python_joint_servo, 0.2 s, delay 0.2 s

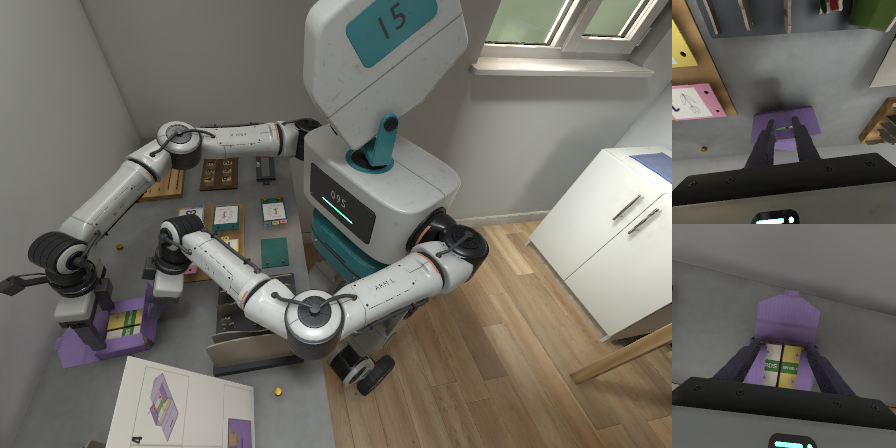R joints 100 17 -116 51 -75 74 55, 653 -203 864, 14 -6 -99, -41 -91 0, 86. L joints 90 -7 -89 71 67 -75 57, 545 -155 897, 42 -19 -89, 41 91 0, 30. Torso joints 299. Base. Camera 493 339 1569, -49 -48 -72, -76 65 9
right.servo_j([1.749, 0.297, -2.023, 0.883, -1.311, 1.289, 0.965])
right.gripper.move(0.086)
left.servo_j([1.569, -0.123, -1.560, 1.242, 1.167, -1.306, 0.990])
left.gripper.move(0.030)
torso.move(0.299)
base.move(0.000, 0.000, 0.000)

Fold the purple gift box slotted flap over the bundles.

right.servo_j([1.746, 0.295, -2.023, 0.881, -1.308, 1.291, 0.963])
left.servo_j([1.530, -0.159, -1.585, 1.149, 1.065, -1.191, 0.981])
left.gripper.move(0.076)
